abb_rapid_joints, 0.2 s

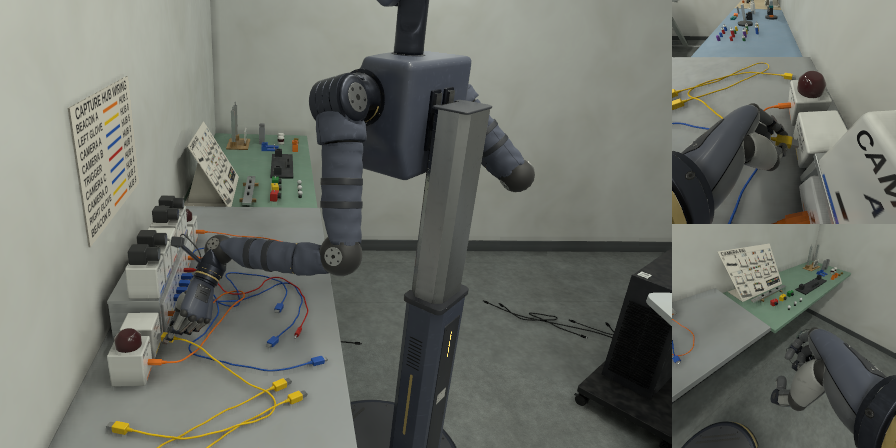R joints -46 13 52 137 70 -67 9, 262 -373 241, 19 49 -85, 93 -37 0, 17, tips 17 24 106, 17 69 108, 6 43 74, -10 40 66, -21 39 60. L joints -19 12 21 98 -31 -83 147, 259 563 45, 38 48 -79, 83 -56 5, 0, tips 8 -47 119, 15 -70 127, 5 -40 64, -9 -38 59, -20 -38 54. Torso joints 909. Base. Camera -665 1125 776, 57 -72 -40, -77 -64 5
T_ROB_R: MoveAbsJ [-46.0,13.0,51.6,136.9,70.5,-67.0,8.7], vmax, fine, tool0;
T_ROB_R: g_MoveTo 16.8;
T_ROB_R: Set_thumb [16.8,24.4,106.1];
T_ROB_R: Set_index [17.2,69.3,107.9];
T_ROB_R: Set_middle [6.3,43.2,74.3];
T_ROB_R: Set_ring [-10.3,40.5,65.6];
T_ROB_R: Set_little [-21.3,39.1,59.5];
T_ROB_L: MoveAbsJ [-19.5,12.3,20.5,97.5,-30.6,-83.4,147.4], vmax, fine, tool0;
T_ROB_L: g_MoveTo 0.0;
T_ROB_L: Set_thumb [8.4,-46.9,119.1];
T_ROB_L: Set_index [15.4,-69.6,126.9];
T_ROB_L: Set_middle [5.3,-40.3,64.1];
T_ROB_L: Set_ring [-9.3,-38.3,59.2];
T_ROB_L: Set_little [-20.1,-37.8,54.1];
Set_torso [908.8];
Set_base [0.0,0.0,0.0];

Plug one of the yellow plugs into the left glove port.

T_ROB_R: MoveAbsJ [-45.5,13.3,51.0,137.2,69.5,-67.2,9.6], vmax, fine, tool0;
T_ROB_R: g_MoveTo 17.3;
T_ROB_R: Set_thumb [16.5,24.1,106.2];
T_ROB_R: Set_index [16.4,69.7,107.9];
T_ROB_R: Set_middle [6.6,43.1,73.5];
T_ROB_R: Set_ring [-10.4,40.7,65.7];
T_ROB_R: Set_little [-20.8,39.1,58.9];
T_ROB_L: MoveAbsJ [-17.9,13.3,20.3,95.6,-30.3,-82.6,147.5], vmax, fine, tool0;
T_ROB_L: Set_thumb [20.9,-75.1,101.7];
T_ROB_L: Set_index [23.8,-19.2,101.5];
T_ROB_L: Set_middle [5.4,-40.1,64.3];
T_ROB_L: Set_ring [-9.5,-38.1,58.8];
T_ROB_L: Set_little [-19.4,-37.7,54.8];
Set_base [0.2,0.0,0.0];
